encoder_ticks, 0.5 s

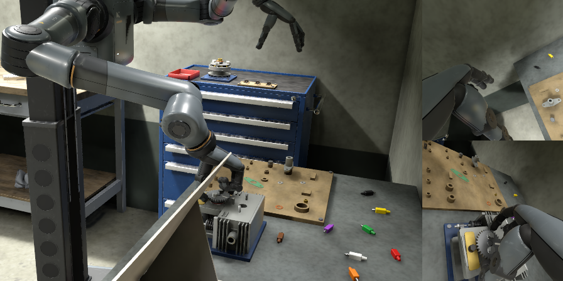R joints -13 82 -2 98 105 -47 -41, 477 -498 85, 0 0 -100, 83 56 0, 37, tips 17 10 114, 27 83 116, 6 43 74, -13 40 67. L joints 80 39 -57 104 54 -95 73, 606 -12 363, 0 0 -100, -100 0 0, 96, tips 17 13 122, 29 -106 123, 6 -107 125, -18 -107 121. Torso joints 746. Base. Camera 523 -1417 522, -7 95 -32, 99 9 4
1905,2980,2029,3162,3237,1513,1576,37,17,10,114,27,83,116,6,43,74,-13,40,67,2960,2490,1405,3227,2668,964,2884,96,17,13,122,29,-106,123,6,-107,125,-18,-107,121,746,0,0,2048

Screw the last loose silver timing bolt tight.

1911,2974,2018,3159,3233,1519,1573,32,17,14,113,27,78,115,6,43,74,-13,40,66,2961,2491,1406,3227,2669,963,2883,96,17,13,122,29,-106,123,6,-107,125,-18,-107,121,745,0,0,2048
